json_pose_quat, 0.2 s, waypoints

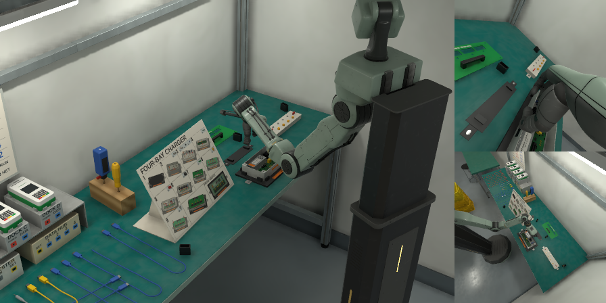R 725 -95 96, 0 -3 -100, 48 -88 3, 22, tips 22 27 129, 23 84 131, 8 53 89, -13 49 80. Base. Camera -1057 1242 1428, 70 -48 -53, -56 -83 0
{"arm": {"position": [0.725, -0.095, 0.096], "rotation": [0.014, 0.968, 0.249, -0.004], "gripper": 0.022, "thumb": [0.022, 0.027, 0.129], "index": [0.023, 0.084, 0.131], "middle": [0.008, 0.053, 0.089], "ring": [-0.013, 0.049, 0.080]}, "base": [0.000, 0.000, 0.000]}

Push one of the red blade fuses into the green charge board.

{"arm": {"position": [0.726, -0.097, 0.094], "rotation": [0.012, 0.969, 0.248, -0.006], "gripper": 0.021, "index": [0.022, 0.082, 0.131], "ring": [-0.014, 0.049, 0.079]}, "base": [0.023, -0.001, -0.066]}
